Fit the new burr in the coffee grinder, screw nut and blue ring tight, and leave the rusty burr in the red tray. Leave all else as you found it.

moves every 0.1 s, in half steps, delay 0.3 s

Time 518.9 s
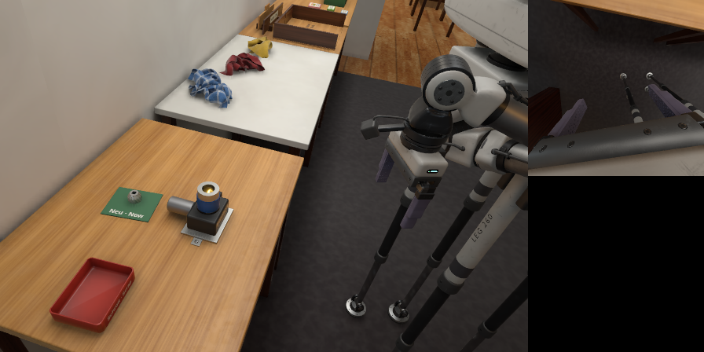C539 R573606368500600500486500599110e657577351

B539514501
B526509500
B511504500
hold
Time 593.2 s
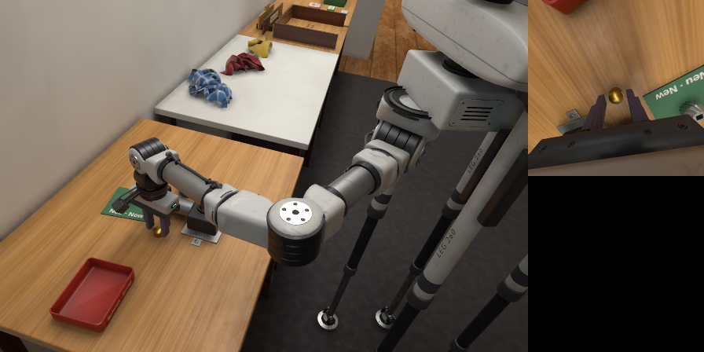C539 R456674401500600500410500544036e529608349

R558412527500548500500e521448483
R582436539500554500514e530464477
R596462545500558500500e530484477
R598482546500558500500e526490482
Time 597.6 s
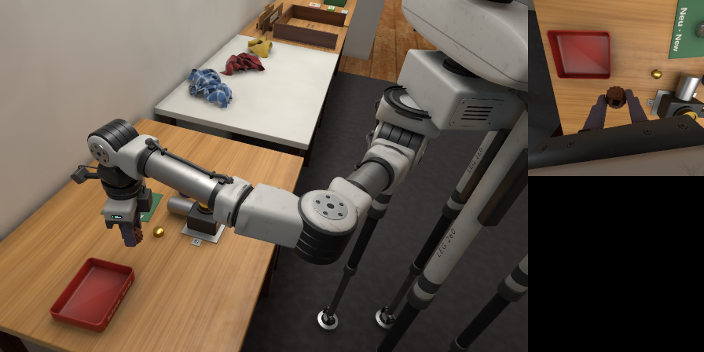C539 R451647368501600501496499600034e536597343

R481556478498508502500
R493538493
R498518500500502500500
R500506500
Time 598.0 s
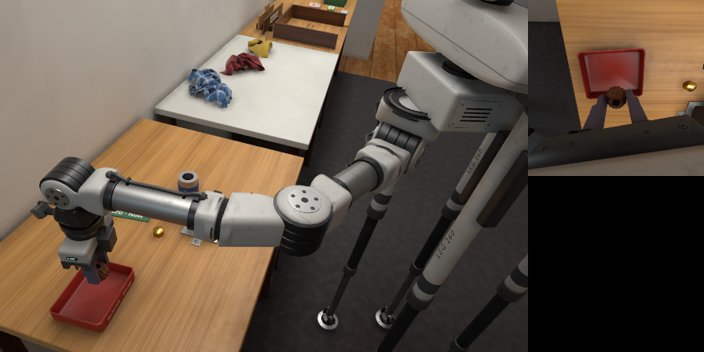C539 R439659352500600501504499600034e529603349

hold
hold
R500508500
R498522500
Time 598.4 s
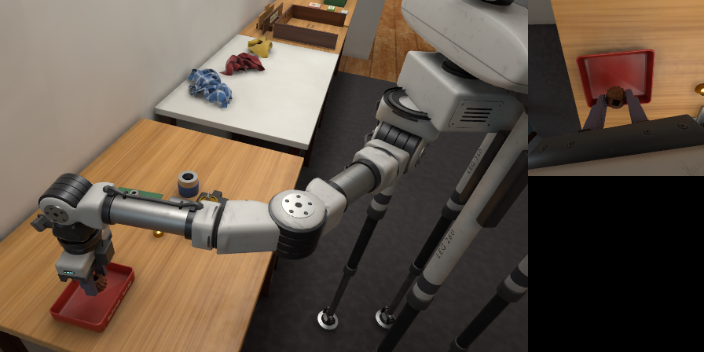C539 R438663352500600500506500600034e528604349

R498542500
R500554500
R502548500
R500534500e500508502
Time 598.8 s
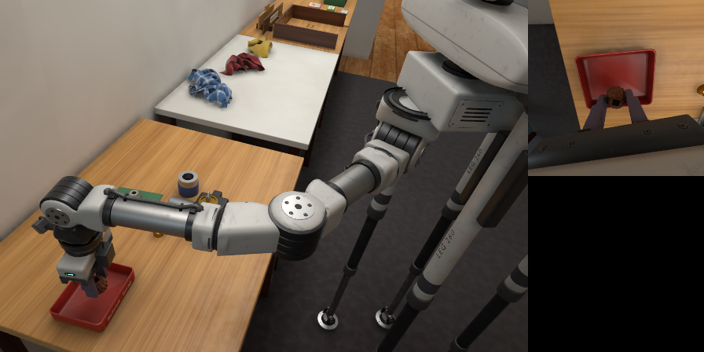C539 R438666352500600500506500600034e528607349

R500520500e498502502
R500510500
R500506500
hold
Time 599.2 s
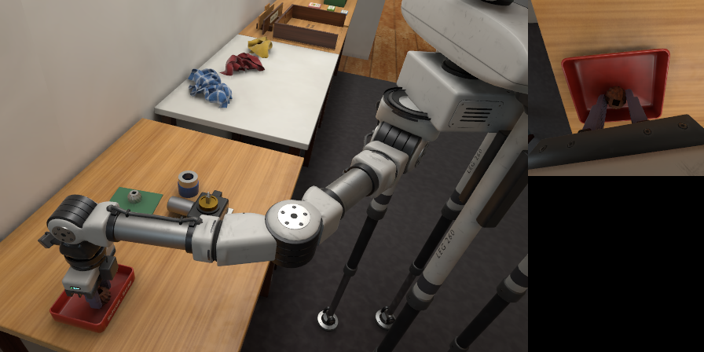C539 R438675352500600500506500600034e528610350

hold
R500500500
hold
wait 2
R500500500500500500514
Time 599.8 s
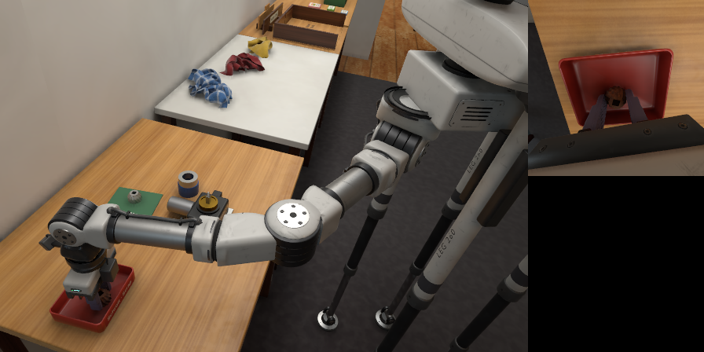C539 R438676352500600500506500600034e528610350

hold
hold
hold
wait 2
R500492500
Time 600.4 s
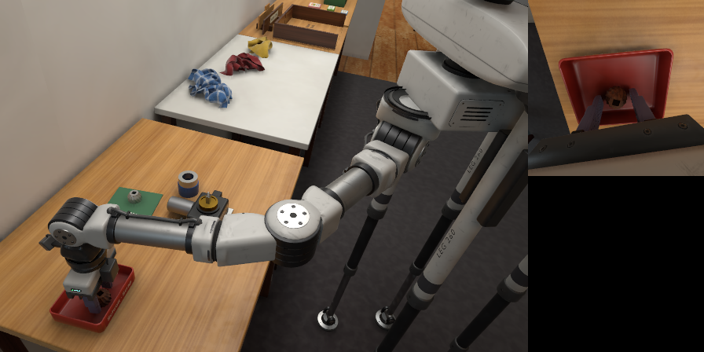C539 R438676352500600500506500600048e528610350

R500480500
R500454500
R499432506
R499420530
R498424559
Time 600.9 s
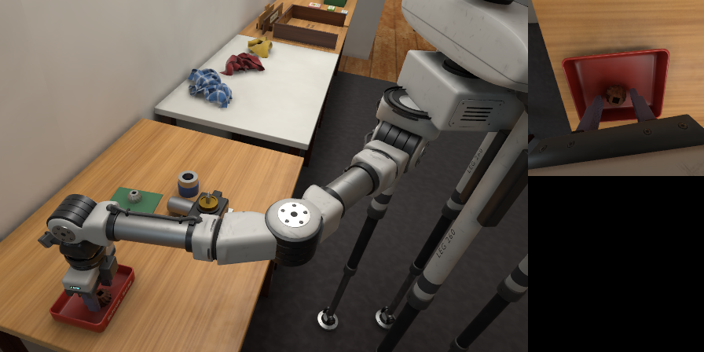C539 R438673352500600500506500600048e528610350

R494448588
R493476608500500500508
R491494618
R491500618
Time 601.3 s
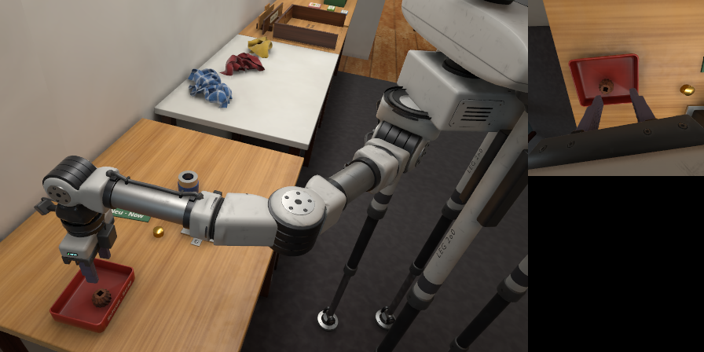C539 R438657360500600500506500600048e528603350

R493500619
R494500617
R493500617
R493502617
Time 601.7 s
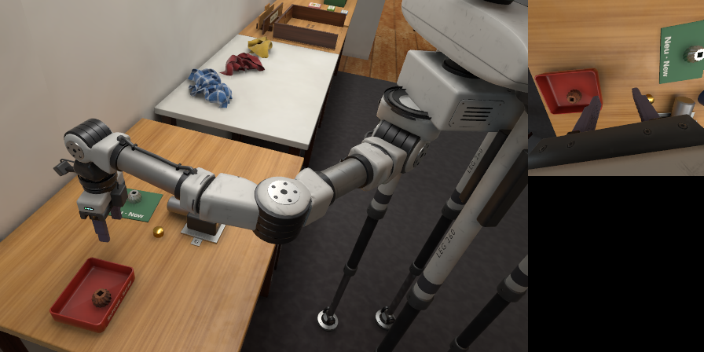C539 R436655385500600500506500600056e522603356

R492506616
R492512612
R494526592e471472550
R496540566
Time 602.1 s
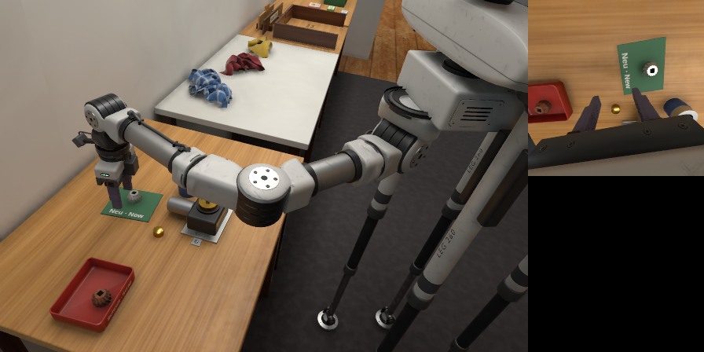C539 R434655410500600500506500600056e514605366

R498538532
R500532512
R498516502
hold
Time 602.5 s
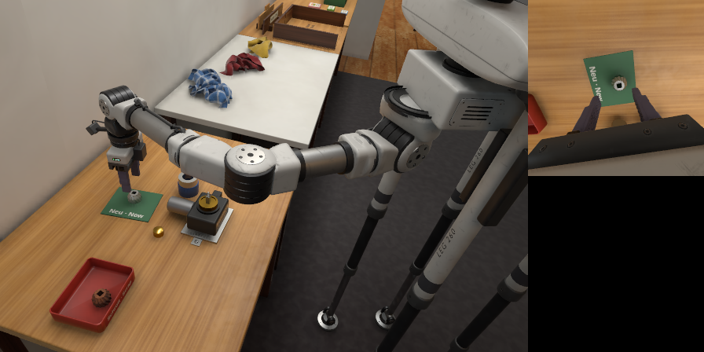C539 R433662428500600500506500600056e508603377

hold
hold
R500510500
R500522500
R498538502
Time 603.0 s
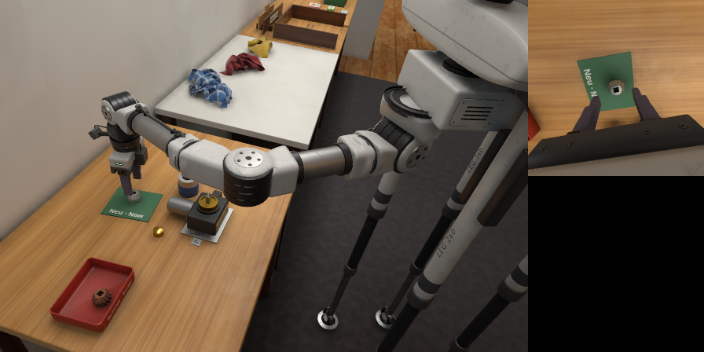C539 R433665429500600500506500600056e508605378

R498546502
R500542502e497514506
R500528500
R500512498
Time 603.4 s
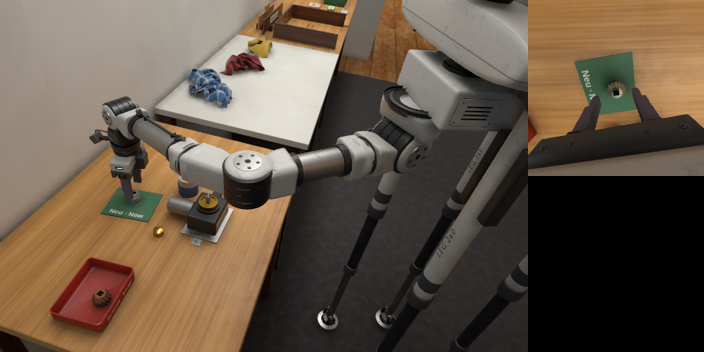C539 R433670429500600500506500600056e508609379

R500504498
hold
hold
R500500500500500500460
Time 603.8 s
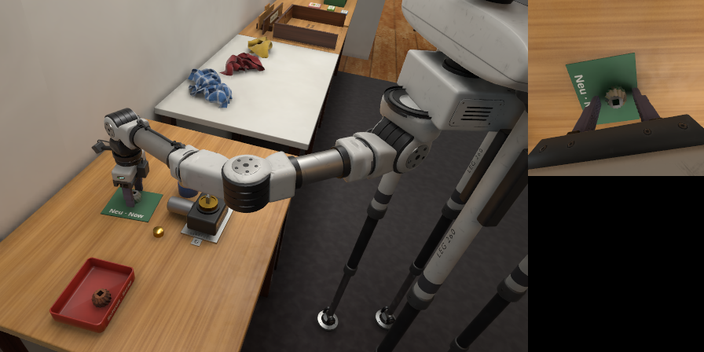C539 R433675429500600500506500600056e508610379

R500500500500500500460
R500500500500500500460
R500500500500500500460
R500500500500500500465
hold
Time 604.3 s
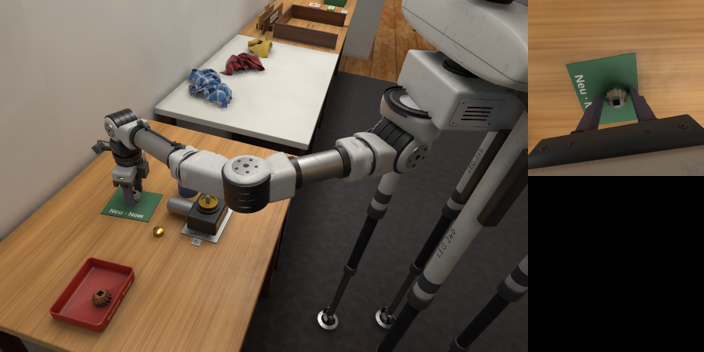C539 R433676429500600500506500600042e508610379

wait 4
R500488500
R500470500
R500442500498502500500
R504418501
R521400496500504500500
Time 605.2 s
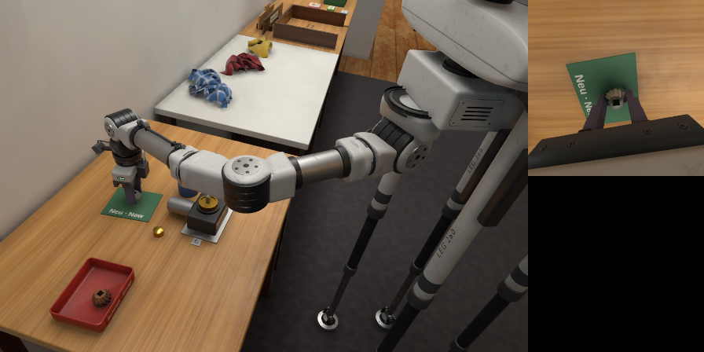C539 R433675429500600500506500600034e508610379

R543396487500506500500e517444462
R573418478500508498500e538454434
R600446473500508498500e549472419
R615468468500508498500e560486411
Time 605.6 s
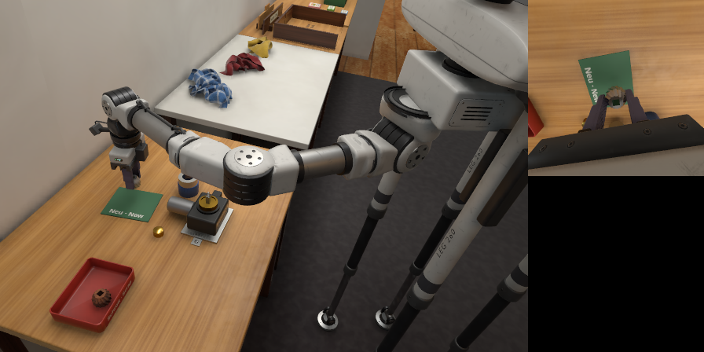C539 R435659429500600500507501600034e508603377

R622480465500508498500e566496414
R622484465500506498500e569498421
R620488466500506498500e572498427
R607500472500506498500e565500441
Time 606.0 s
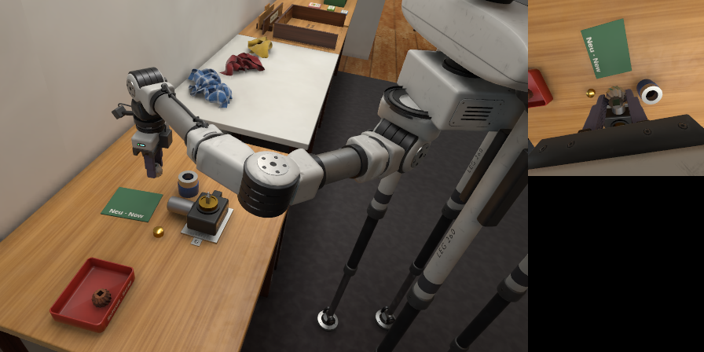C539 R457645422500600499514501599034e522596356

R587516477500506498500
R553524487
R523528494
R506518499
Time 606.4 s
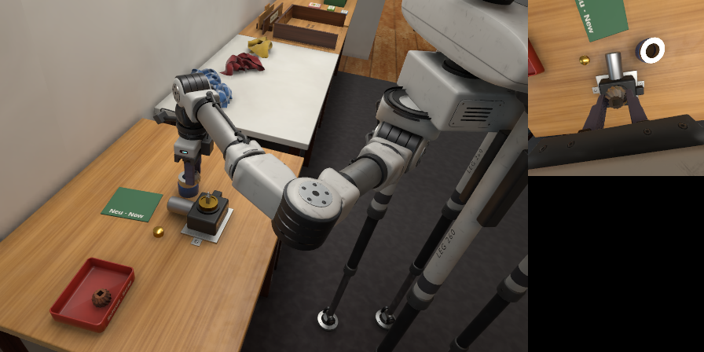C539 R478644416499600500518501598034e533595345

R500506500
hold
R500500500
hold
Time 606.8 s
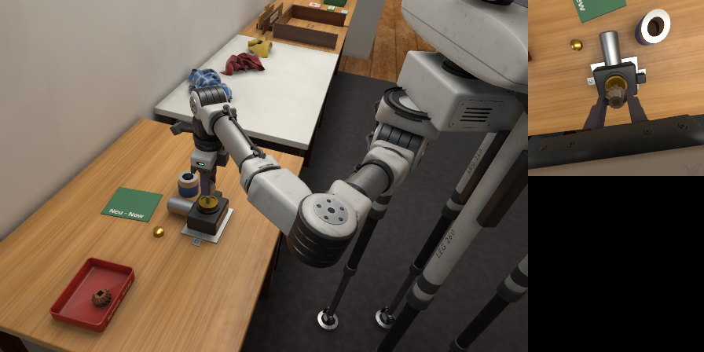C539 R485648414500600500519500598034e538599342

R500502500
R500506500
R500508498
R502508498
R502510500
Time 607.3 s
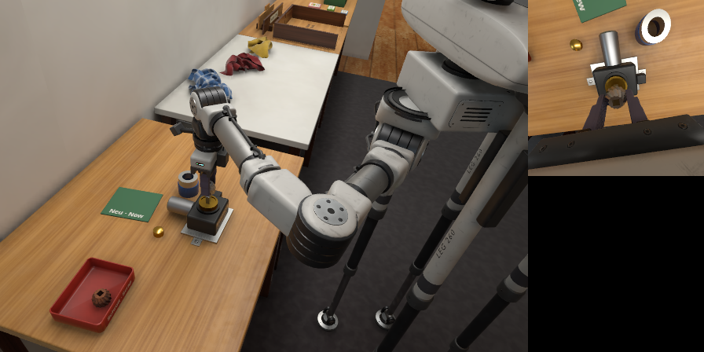C539 R485649414500600500519500598034e537599342

R500510500
R500510500
R500508500
R500508500
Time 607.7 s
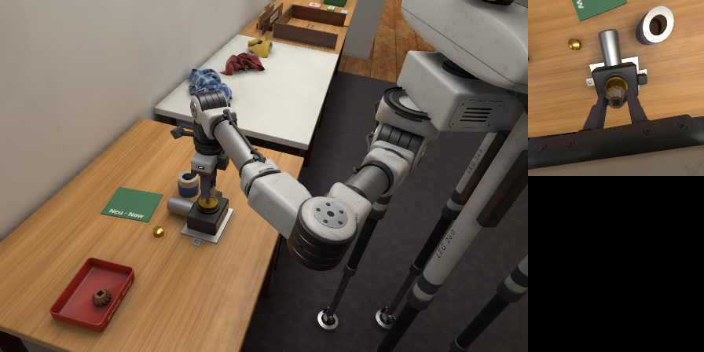C539 R485651414500600500519500598034e538600341

R500508500
R500510500
R500510500
R500510500
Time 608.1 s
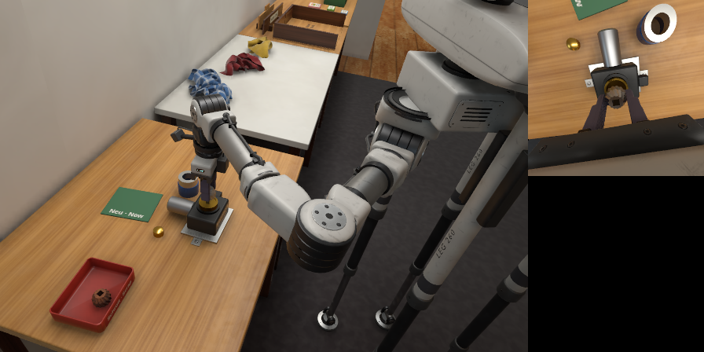C539 R485653414500600500519500598034e538601341

R500510500
R500510500
R498508500
R498508500
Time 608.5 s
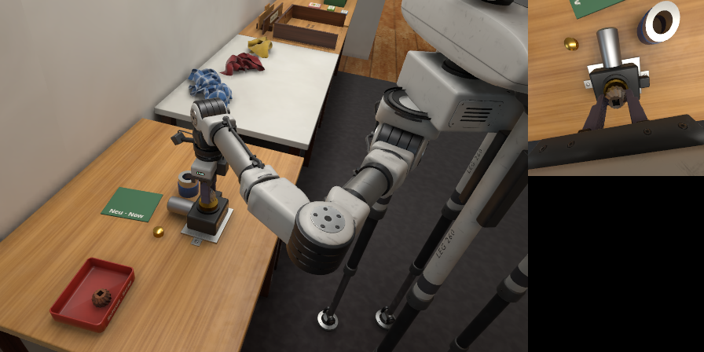C539 R486655414500600500519500598034e538603341

R500508500
R500510498
R500508498
R500506498
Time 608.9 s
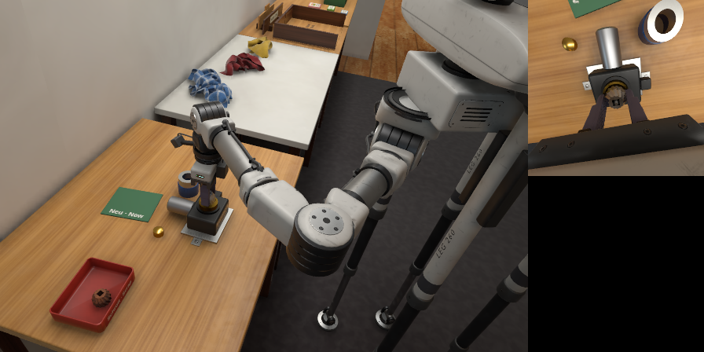C539 R485657414500600500519500598034e538604341

hold
hold
R500502500498500500514
hold
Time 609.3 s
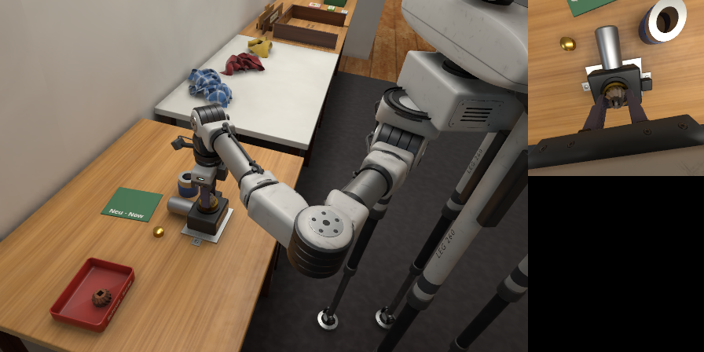C539 R485659414500600500519500598034e538605341

hold
R500502500500500500500
R500500500
hold
hold
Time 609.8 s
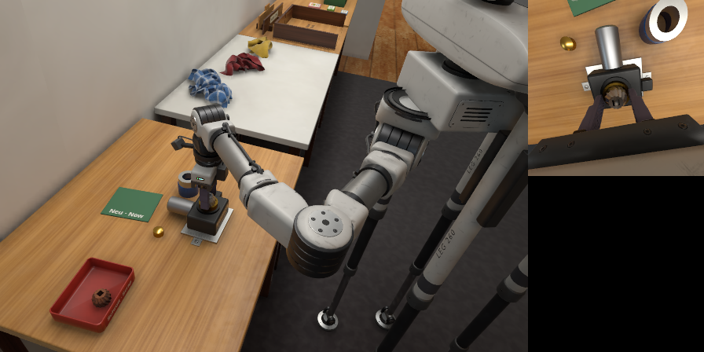C539 R485659414500600500519500598048e538605341

hold
R500488500e500484498
R500474500e500482498
R498456500500496500500
R492446497500492500500
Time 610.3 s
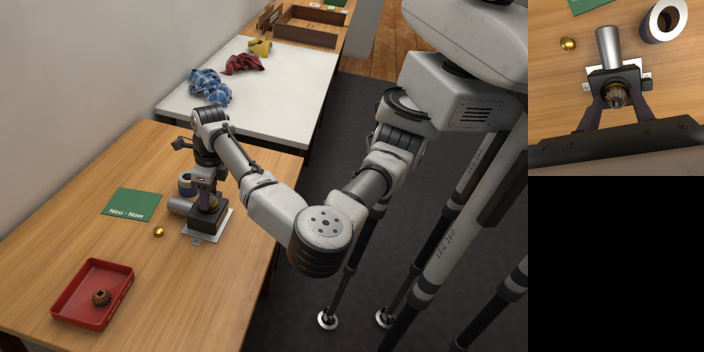C539 R485658414500600500519500598048e538603341

R468454486500478500500
R440472473500464500500e486478512
R416496461500452500500e481488515
R404516457500446500497e476500518
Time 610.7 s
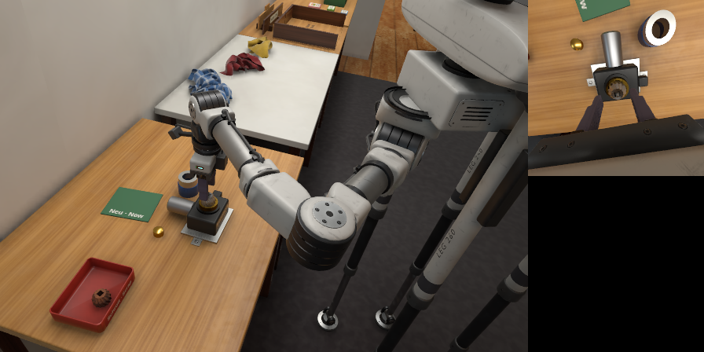C539 R484649414500600500515500599048e538600342

R406540457500442500500e471516523
R417560463500442502500e474526520
R444572474500444502500e483534513
R470572487500448502500
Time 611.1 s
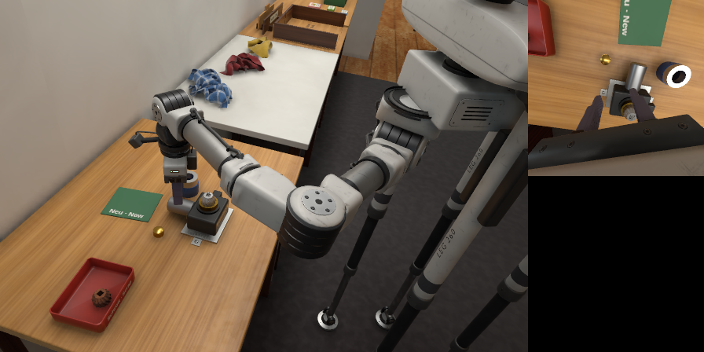C539 R464651404501600500473500596048e532599346

R489560494500462502500
R496534497500476502500
R500516500500488500500
hold
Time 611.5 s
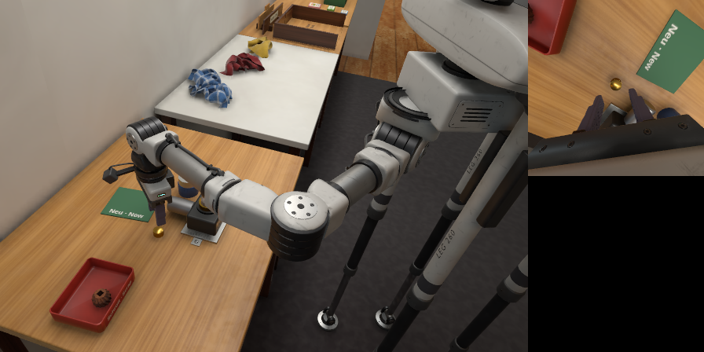C539 R456665401500600500441500581045e529606348

hold
hold
R502508500
R502520500
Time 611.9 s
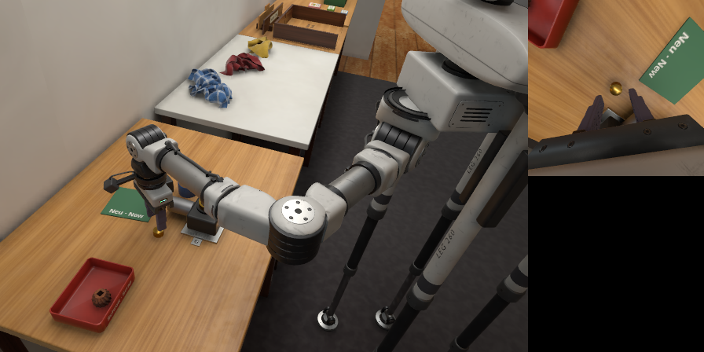C539 R456667401500600500436500577045e529607349

R500536500
R500544500
R500540502e502512500
R500526500500500502500e502508500
R500512500e502502498
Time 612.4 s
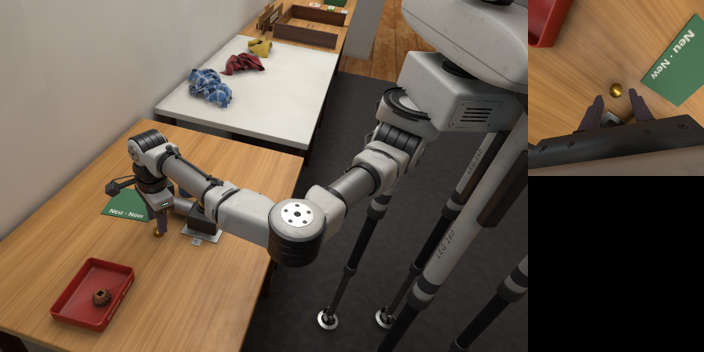C539 R456672401500600500437500577045e529611349

Re500502500
hold
R500500500
R500502500500500500460
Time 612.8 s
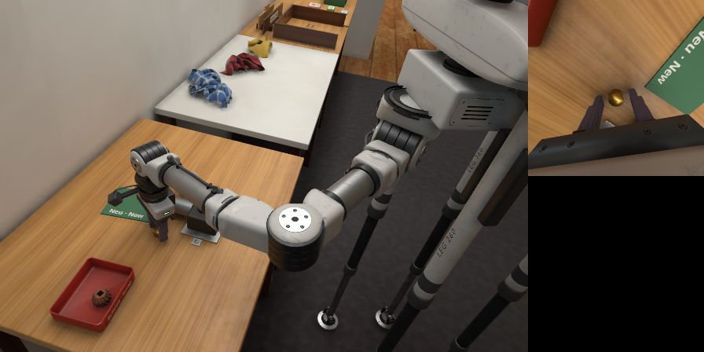C539 R456677401500600500437500577045e529612349

R500500500500500500460
R500500500500500500460
R500500500500500500460
hold
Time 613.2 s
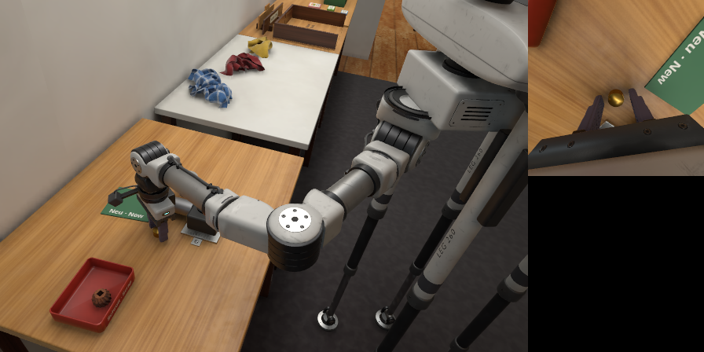C539 R456677401500600500437500577045e529612349

R500500500
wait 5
R500488500
R500474500
R500452500500496500500
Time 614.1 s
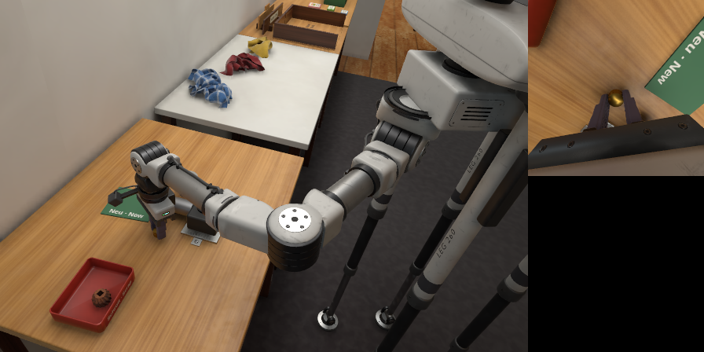C539 R456677401500600500437500577024e529612349

R502430500500488498500
R509408504500468498500e501452496
R523398510500448500500
R547406523500432500500e519452483
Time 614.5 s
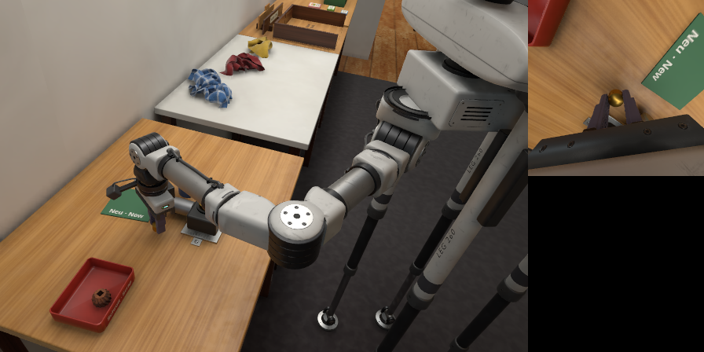C539 R456668401500600500434500575024e529608348

R571426533502422500500e524458482
R590452542502418498500e528472479
R598474546500420498500e528484479
R586494540500432498500e521488485
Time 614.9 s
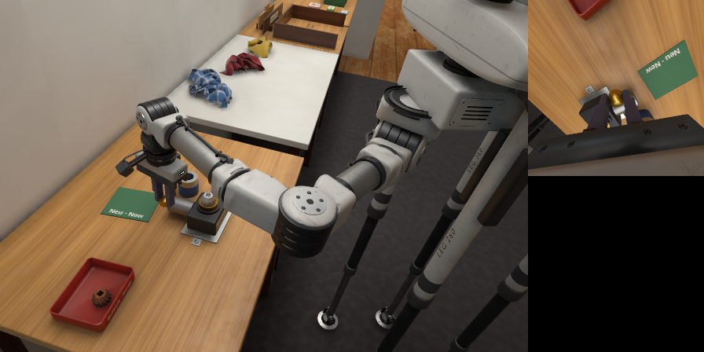C539 R465648405499600500407499537024e533597345

R569514533500448498500e514498490
R541524520502470498500e509504494
R517524507502488498500e505508497
R504516501e500510500
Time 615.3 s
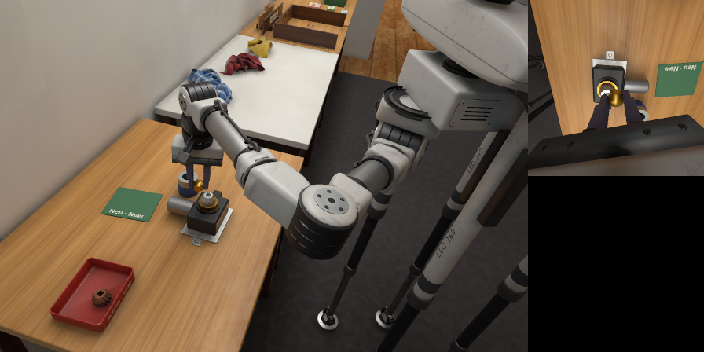C539 R482646413499600500400499492024e537595342

R500506502500500500500
hold
hold
hold
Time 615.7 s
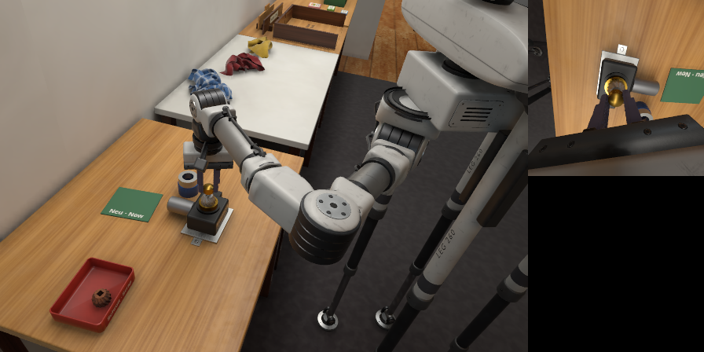C539 R485650415500600500402500482024e538596341

hold
R502502500
R502504500
R500504500
R498504500
R500504500
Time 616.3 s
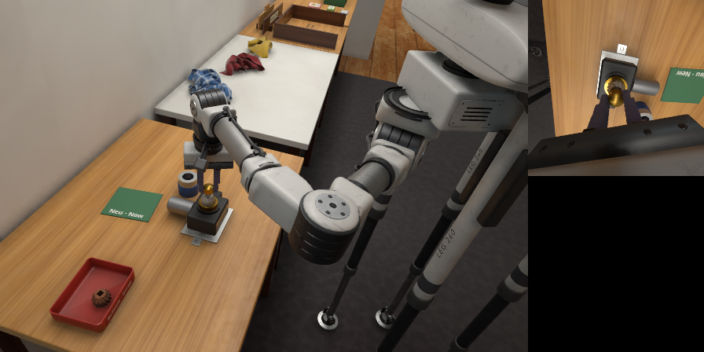C539 R485650415500600500402500483024e538596342

R500504500
R500504500
hold
R500502500
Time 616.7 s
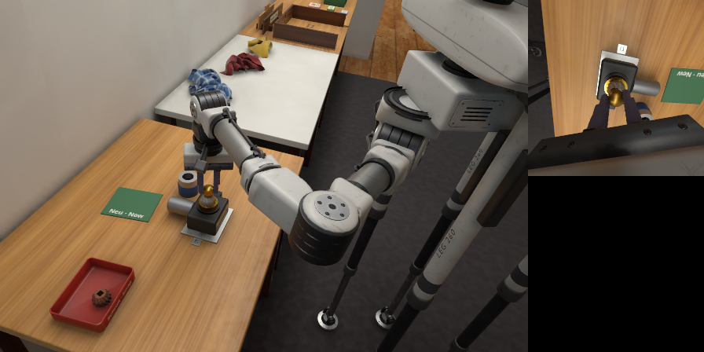C539 R485651415500600500402500483024e538597342

R500502500
hold
hold
R500500500500502500500
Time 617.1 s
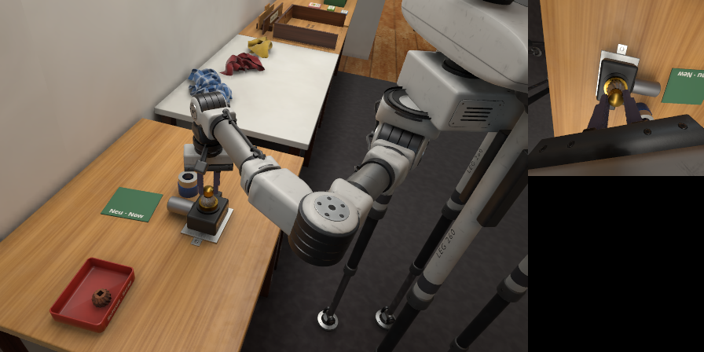C539 R485652415500600500402500483024e538597341

R500502500500514500500
R500502500500534500500
R500502500500562500500
R500504500500584502500
R500504500500594502500
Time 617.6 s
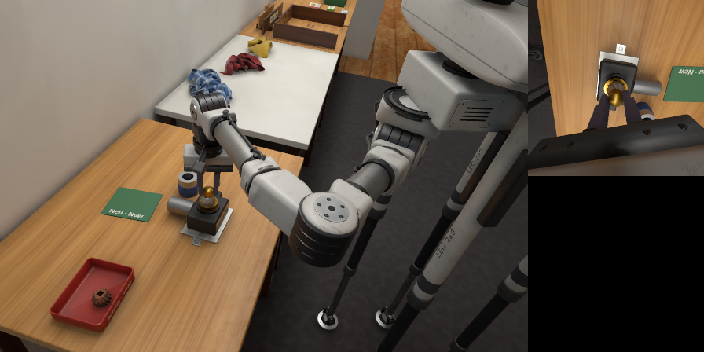C539 R485652415500600500401500490024e538598341

R500504500498596502500
R500504498498598502500
R500502498500598500500
R500502498500598500500
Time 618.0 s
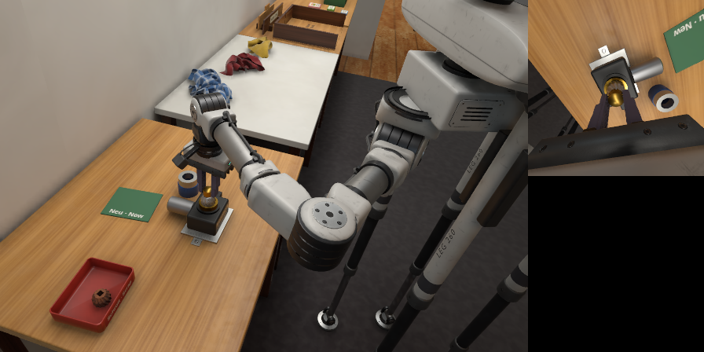C539 R485652415500600500413500549024e538600341

R500502498500596500500
R500504498500596500500
R500504498500598502500
R500504498500598502500
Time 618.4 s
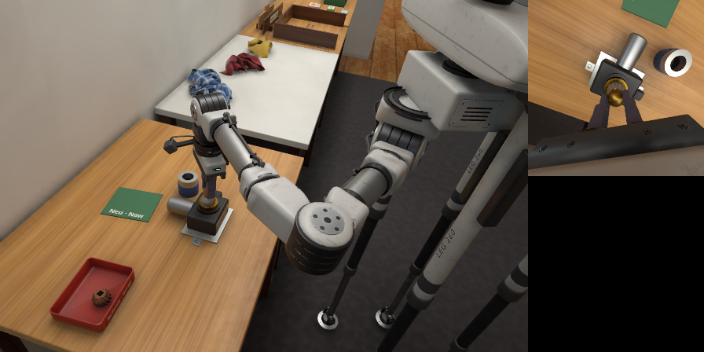C539 R485652415500600500466500594024e537603342

R500502498500596500500
R500504498498596500500
R500504498498598500500
R498502498498598500500
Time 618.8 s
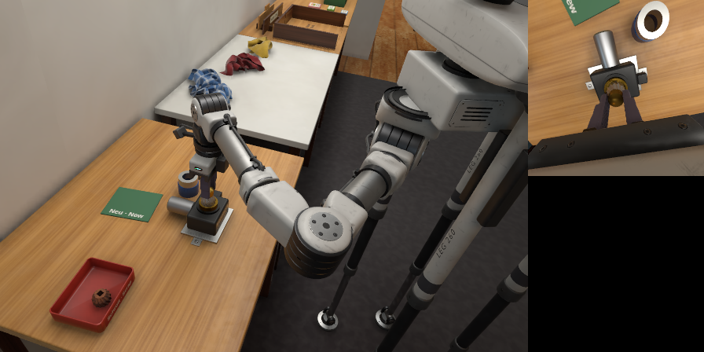C539 R485652415500600500536500593024e537606342

R498504498498596502500
R498504498498596502500
R498502498498598502500
R498502498500598502500
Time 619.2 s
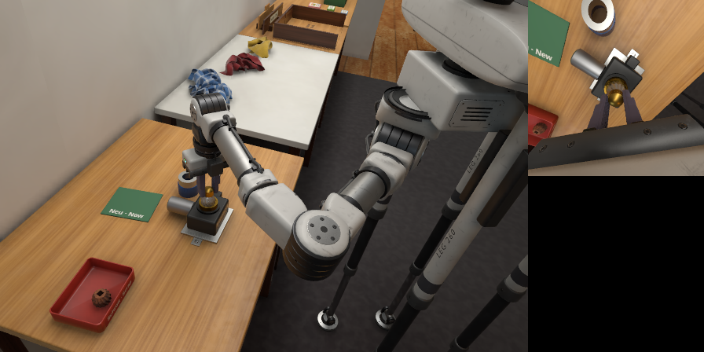C539 R485652415500600500592500539024e537608342

R498504498500596502500
R498504498498596502500
R498502498498598502500
R498502500500598502500
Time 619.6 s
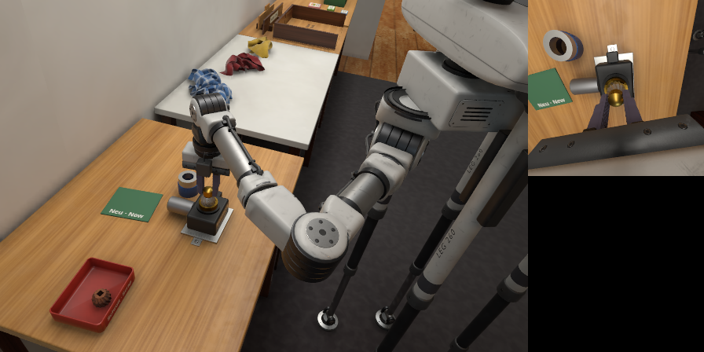C539 R485652415500600501597500477024e537609342

R498504500500598502500
R498504500500596502500
R498502500500596502500
R498504500500598502500
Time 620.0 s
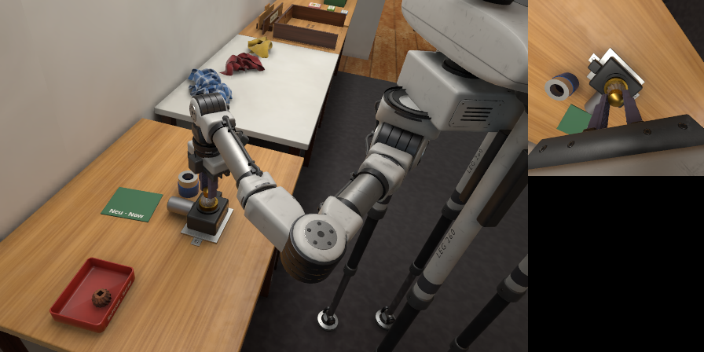C539 R485652415501600500558500419024e537611343

R500504500500598502500
R500504500500596500500
R500502500500594500500
R500504500500584500500
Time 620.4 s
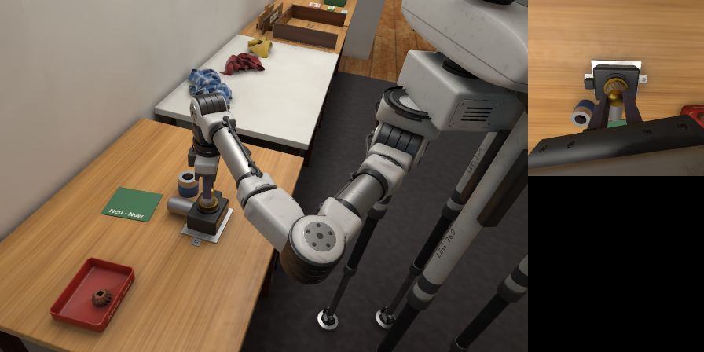C539 R485652415500600500491500400024e536612343

R500504500500568500500
R500504500500538500500
R500504500500514500500
hold
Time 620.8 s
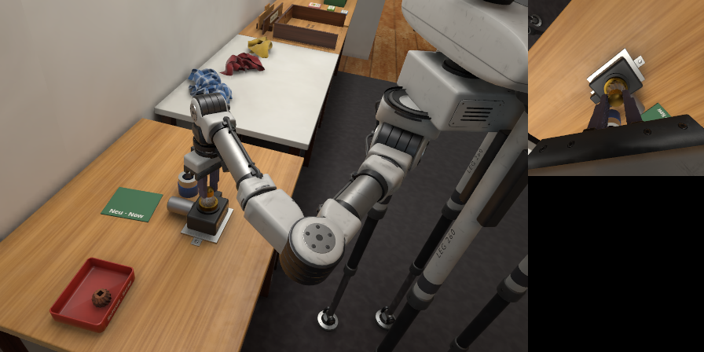C539 R485652415500600500429500430024e536613343

hold
R500502498500496500510e503484496
R500502498500492500500e505474493
R500500498500482500500e505468493
